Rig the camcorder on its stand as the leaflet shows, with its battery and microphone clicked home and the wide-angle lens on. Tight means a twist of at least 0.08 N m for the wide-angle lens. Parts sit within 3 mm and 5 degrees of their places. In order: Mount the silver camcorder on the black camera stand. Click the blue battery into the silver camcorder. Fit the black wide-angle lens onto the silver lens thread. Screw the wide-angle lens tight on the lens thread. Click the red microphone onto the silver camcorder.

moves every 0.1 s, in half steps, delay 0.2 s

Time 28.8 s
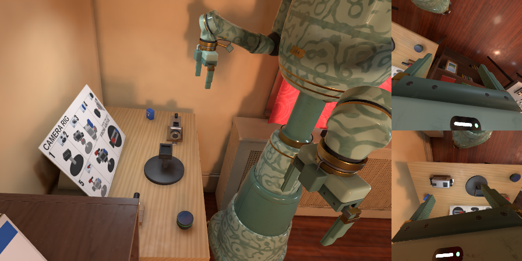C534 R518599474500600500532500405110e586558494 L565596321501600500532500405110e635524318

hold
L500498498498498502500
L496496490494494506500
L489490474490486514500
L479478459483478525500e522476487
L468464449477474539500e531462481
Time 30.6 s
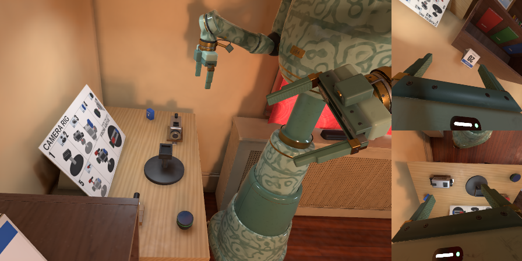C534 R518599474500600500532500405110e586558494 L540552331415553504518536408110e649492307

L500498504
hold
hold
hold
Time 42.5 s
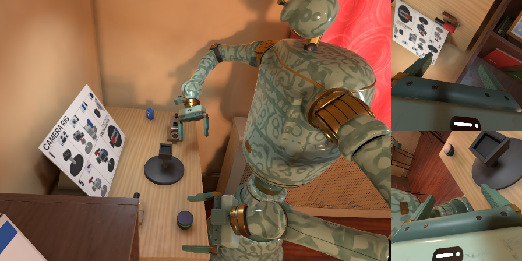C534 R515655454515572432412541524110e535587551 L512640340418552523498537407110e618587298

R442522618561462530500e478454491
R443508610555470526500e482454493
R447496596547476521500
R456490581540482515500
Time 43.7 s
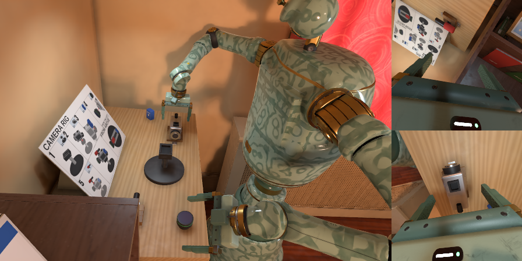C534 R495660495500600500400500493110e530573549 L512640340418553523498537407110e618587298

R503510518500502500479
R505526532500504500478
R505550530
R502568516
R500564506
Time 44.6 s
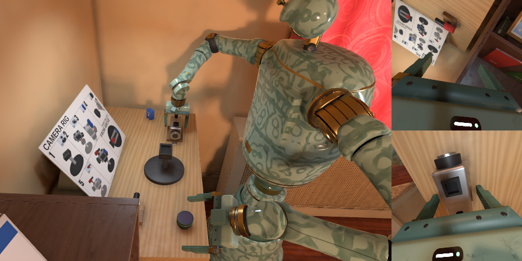C534 R496676500500600500400500495088e530580549 L511640340418553523498537407110e618587298

hold
R500500500500500500460
R500500500500500500460
R500500500500500500460
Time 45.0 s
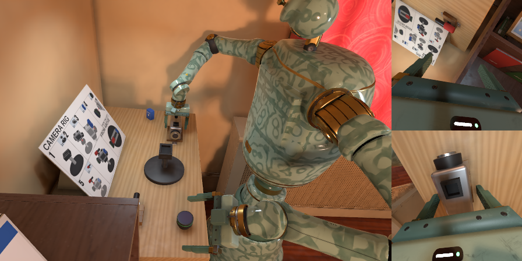C534 R496676500500600499400500495083e531580549 L512640340418553523498537407110e618587298

R500498500500500500490
R500496500500500500490
R500480500500500500490
R502460498
R502442492
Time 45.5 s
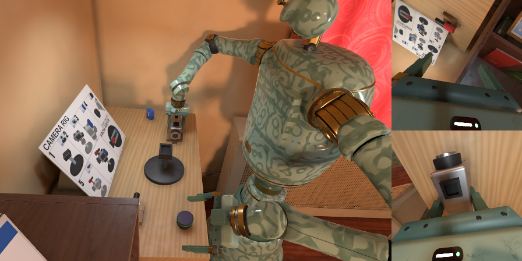C534 R496676500501600500400501495056e531580549 L511640340418553523498537407110e618587298

R505432480
R510438450e482470487
R514448422
R517454404502500500500
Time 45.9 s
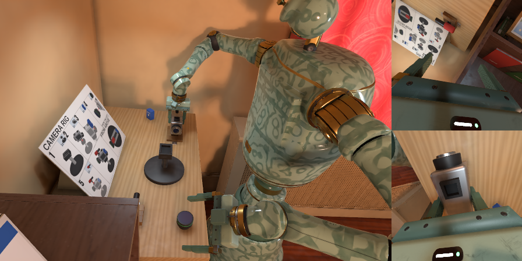C534 R496664497500600499400500495056e531574550 L512640341418553523498537407110e618587298

R517456400500502500500
R519456403
R521456403
R519456403
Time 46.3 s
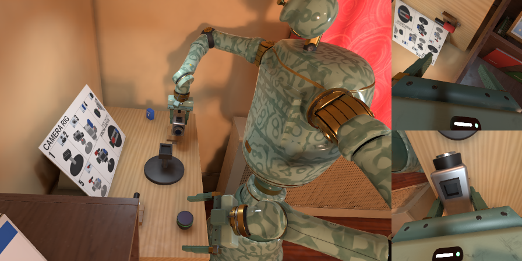C534 R499655478500600500400500496056e521572539 L511640340418553523498537407110e618587298

R519458403500502500500
R519458403
R519458407
R517462418
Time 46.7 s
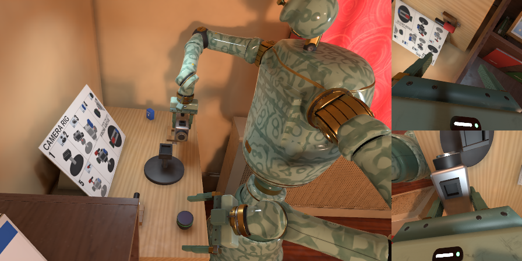C534 R503647458500600501400500497056e511570524 L511640340418553523498537407110e618587298

R512470438
R507482466
hold
R502496500
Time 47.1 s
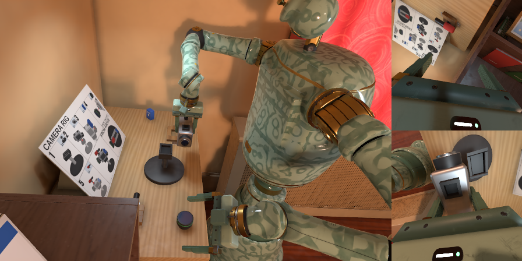C534 R506641442500600501400500497056e507568512 L511640340418553523498537407110e618587298

hold
R496496498
R466500487
R435504474498498500500
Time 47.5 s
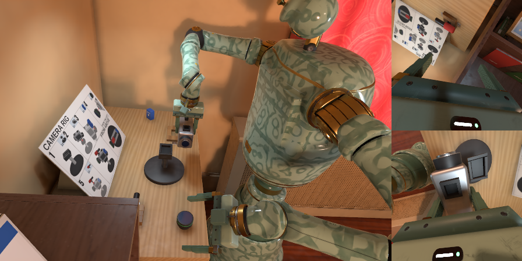C534 R506640442500600500400500497056e507568512 L511640340418553523498537407110e618587298

R417504465
R421504466498498500500
R451510478
R482516493
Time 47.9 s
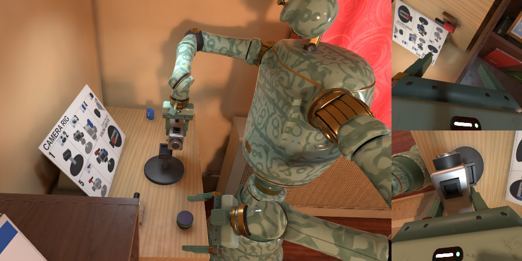C534 R493642436501600500400501496056e505569504 L511640340418553523498537407110e618587298

R500516500
R502512500
R502512500
R502514500
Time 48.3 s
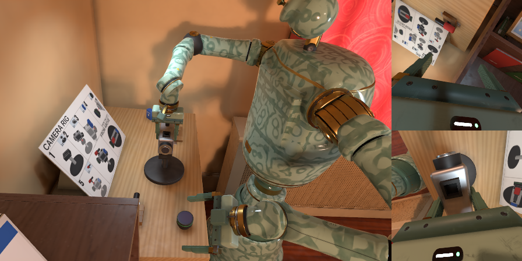C534 R489645435501600499400501496056e505571502 L511640341418553523498537407110e618587298

hold
hold
R500496500
hold
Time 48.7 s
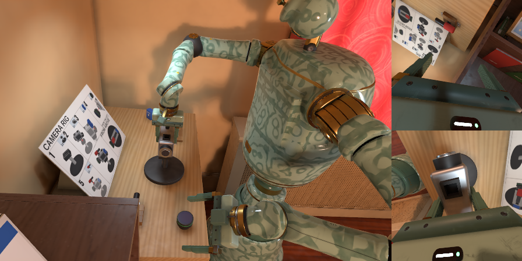C534 R489648435501600499400501496056e505573502 L511640340418553523498537407110e618587298

hold
R500502500
R500510500
R500514500
R500514500
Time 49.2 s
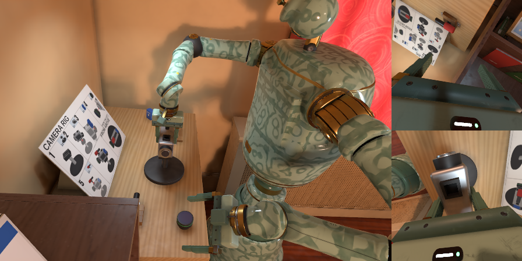C534 R489649435501600499400501496056e505573502 L512640340418553523498537407110e618587298

R500522500
R500526500
R500528500
R500524500
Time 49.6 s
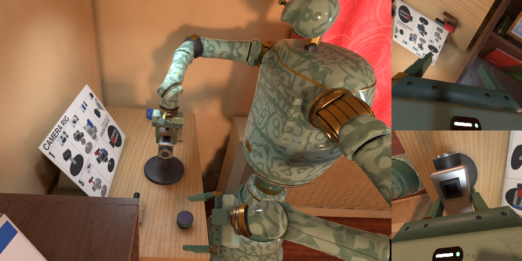C534 R489650435500600500400500496056e505573502 L512640341418552523498537407110e618587298

R500514500
R500504500
R500496500
R500488500
hold
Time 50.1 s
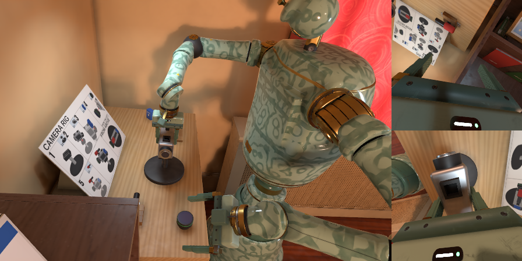C534 R489650435500600500400500496056e505573502 L512640340418553523498537407110e618587298

hold
hold
hold
R500490500500500500522
hold
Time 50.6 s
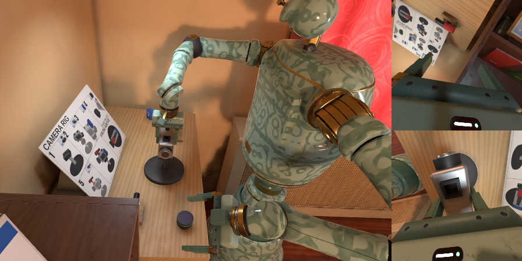C534 R489650435500600500400500496056e505573502 L511640340418553523498537407110e618587298

hold
hold
R500490500
R502466500
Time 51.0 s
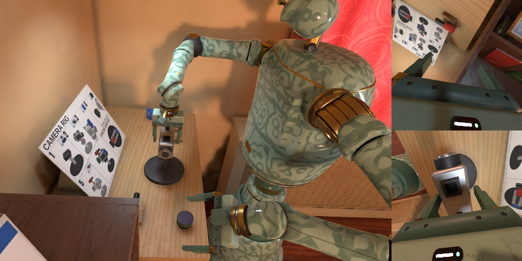C534 R489648435500600500400500496078e505572502 L512640340418552523498537407110e618587298

R498448510
R493442526500506500500
R482454553500512500497
R473476583500520498500
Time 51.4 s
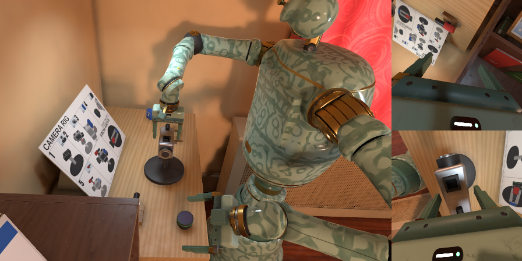C534 R488641436500600499400500496078e506567505 L512640340418552523498537407110e618587298

R467498603500524498500
R465506607500526500500
R467512605502526500500
R467518605502526500500
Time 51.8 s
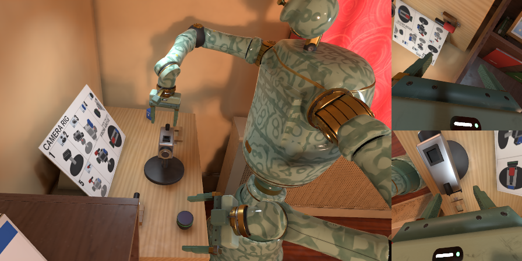C534 R482637453500600499401501511075e510565521 L512640340418552523498537407110e618587298

R467528603502526500497
R467534603502526500500
R467538601500526500500
R467540601500526500500
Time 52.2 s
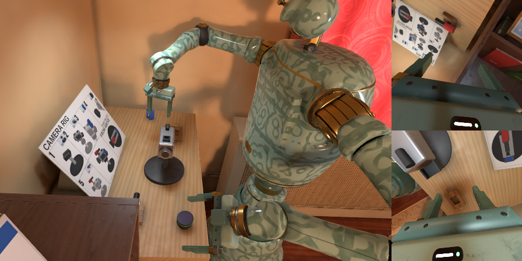C534 R475641475500600499404501529072e516568533 L512640340418552523498537407110e618587298

R467540601502526500500
R467540601502526500500
R467540599500526502500
R467540599500526502500
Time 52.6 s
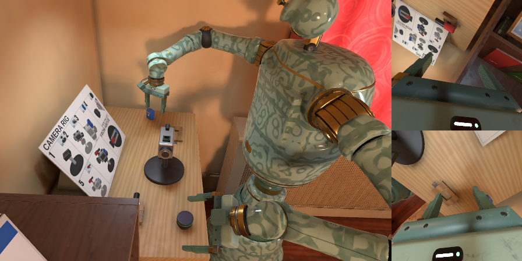C534 R468650496501600500412501547072e521573540 L512640340418553523498537407110e618587298

R467540599502526502500
R467538601502526500500
R469536591500524500500
R476530575500520502500
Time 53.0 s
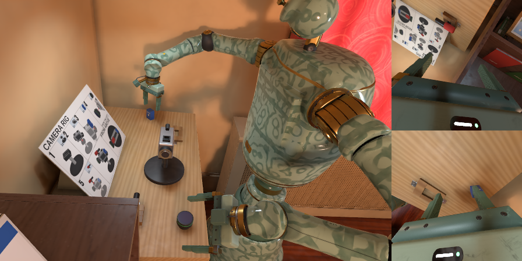C534 R462658517500600500422500562072e524577542 L512640341418553523498537407110e618587298

R482520549502514502500
R491508522
hold
hold
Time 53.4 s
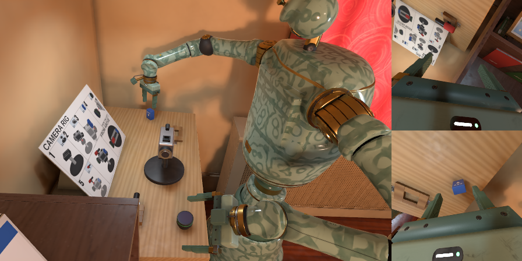C534 R457664531500600500431500572072e523581541 L512640341418553523498537407110e618587298

hold
R510522506500496500500
R518546513500494500500
R516560510
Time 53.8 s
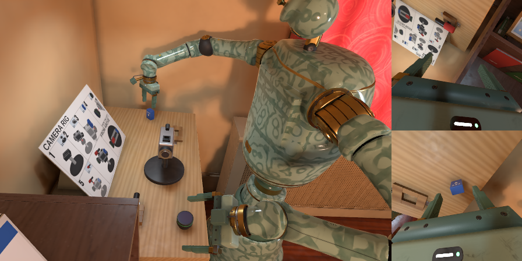C534 R457664531500600500430500572072e523582541 L512640340418553523498537407110e618587298

R508556504
R502544500
R500530500
R500514500
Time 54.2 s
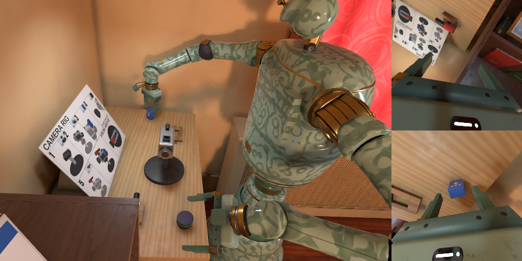C534 R460676532500600500429500570072e523588539 L512640341418553523498537407110e618587298

hold
hold
hold
hold
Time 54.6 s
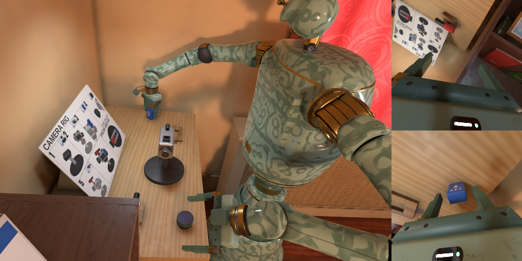C534 R459679532500600500428500570072e523589538 L512640340418553523498537407110e618587298

hold
R500498500
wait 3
R500498500498500500460
R500498500498500500460
R500500500500500500460
R502500500500500500462
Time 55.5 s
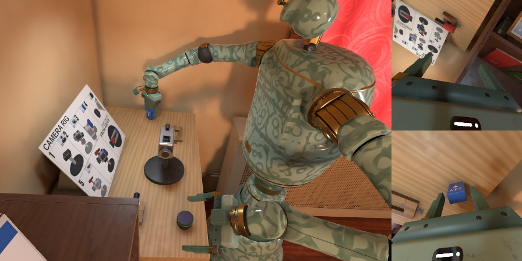C534 R459678532500600499428500570038e523589538 L512640340418553523498537407110e618587298

hold
hold
R500490500
R500472500
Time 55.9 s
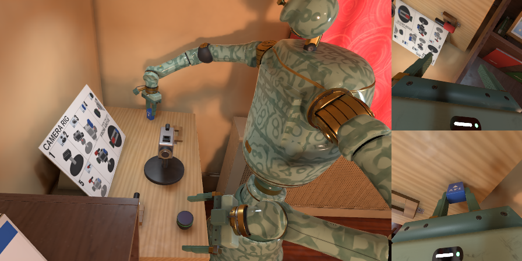C534 R459678532500600499428500570037e523589538 L512640340418553523498537407110e618587298

R504454486500512500500
R515444464500530500500
R524440439500550500500
R528444421500566498500
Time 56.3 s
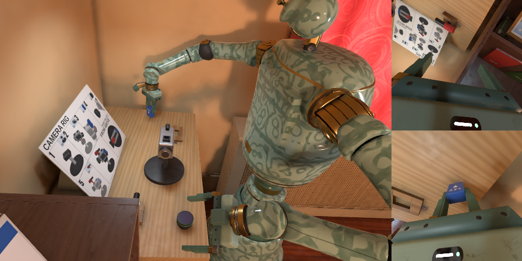C534 R461671529500600500436500577037e525584542 L512640341418553523498537407110e618587298

R533448411500576498500
R535448407498578498500e498474502
R535448407498578500500
R535448407498578498500
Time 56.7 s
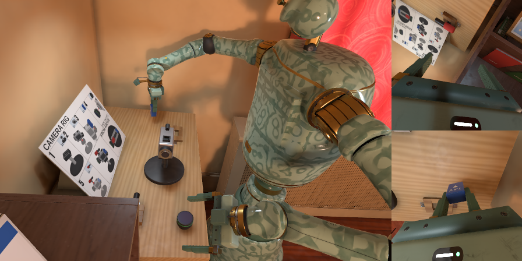C534 R467660512499600500481500598037e526578545 L511640340418553523498537407110e618587298

R535450407498578498500
R533448407498578498500
R533450407500578498500
R535450407500578498500
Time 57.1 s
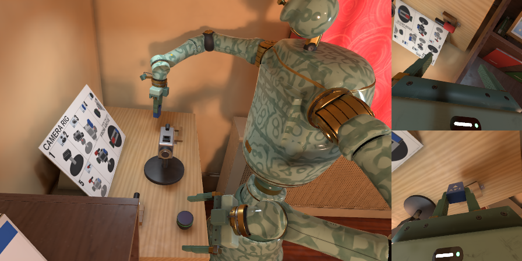C534 R474649493500600500536501593037e523575542 L511640340418553523498537407110e618587298

R535448409498578498500
R535448409498578500500
R535450409498578500500
R533450409500578498500
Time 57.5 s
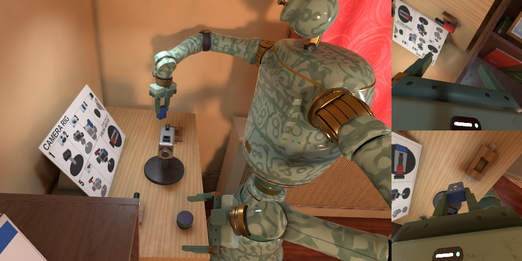C534 R481639474500600500580500559037e518574535 L512640340418553523498537407110e618587298

R531454417498572498500
R526462431498560498500
R519474455498540498500
R509488480500518500500
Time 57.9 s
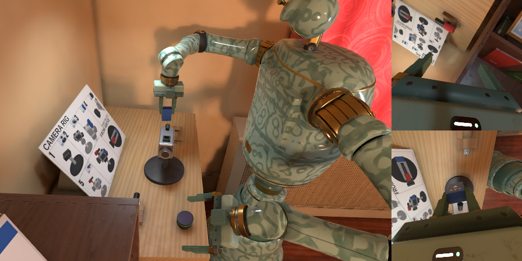C534 R487629456500600500599500513037e512574525 L512640340418553523498537407110e618587298

R502496496
R500500500500500500500
hold
R500510498
R500530494
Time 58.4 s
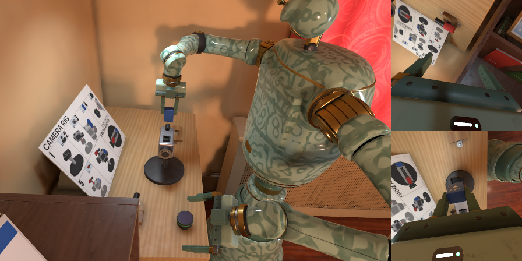C534 R488628454500600500600500505037e511574522 L512640340418553523498537407110e618587298

R500546492
R502552490e498524492
R500546492498500500500
R502534494
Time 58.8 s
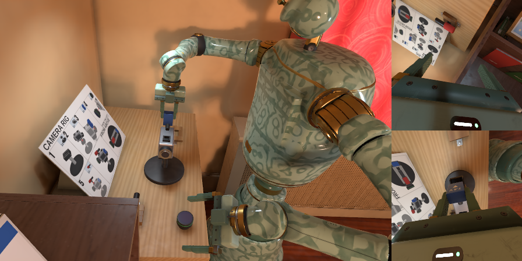C534 R488635452500600500600500505037e511578521 L512640340418553523498537407110e618587298

R500522498
R502516500
R502514500
R500512500
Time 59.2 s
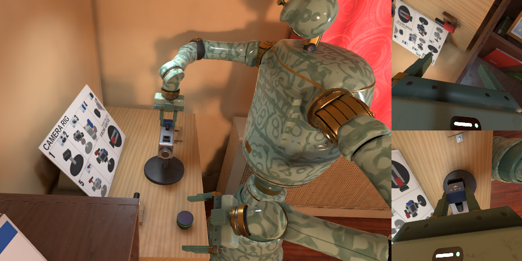C534 R488642451500600499600500505037e511581520 L512640340418553523498537407110e618587298

R500510500
hold
hold
hold
